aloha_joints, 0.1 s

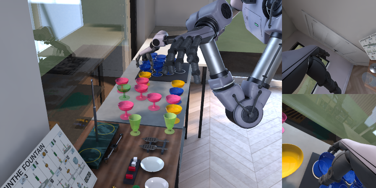R joints 18 38 55 34 -43 5, 506 -649 78, 0 0 -100, 91 -42 0, 84, tips 15 -2 124, 25 96 125, 5 96 125, -11 40 66, -27 38 59. L joints 20 19 138 -39 -109 8, 387 465 476, 10 57 -81, -68 -56 -48, 96, tips 15 12 123, 26 -105 124, 5 -106 125, -16 -106 122, -40 -102 103. Torso joints 740. Base. Camera 470 1165 762, 3 -90 -44, -100 -3 -1
[0.342, 0.326, 2.410, -0.675, -1.897, 0.138, 1.00, 0.015, 0.012, 0.123, 0.026, -0.105, 0.124, 0.005, -0.106, 0.125, -0.016, -0.106, 0.122, -0.040, -0.102, 0.103, 0.321, 0.667, 0.955, 0.588, -0.754, 0.088, 0.87, 0.015, -0.002, 0.124, 0.025, 0.096, 0.125, 0.005, 0.096, 0.125, -0.011, 0.040, 0.066, -0.027, 0.038, 0.059, 0.740, 0.000, 0.000, 0.000]

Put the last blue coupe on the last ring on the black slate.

[0.342, 0.326, 2.411, -0.675, -1.897, 0.138, 1.00, 0.015, 0.012, 0.123, 0.026, -0.105, 0.124, 0.005, -0.106, 0.125, -0.016, -0.106, 0.122, -0.040, -0.102, 0.103, 0.257, 0.709, 1.094, 0.585, -0.824, 0.174, 0.87, 0.015, -0.002, 0.124, 0.025, 0.096, 0.125, 0.005, 0.096, 0.125, -0.011, 0.040, 0.066, -0.027, 0.038, 0.059, 0.740, 0.000, 0.000, 0.000]
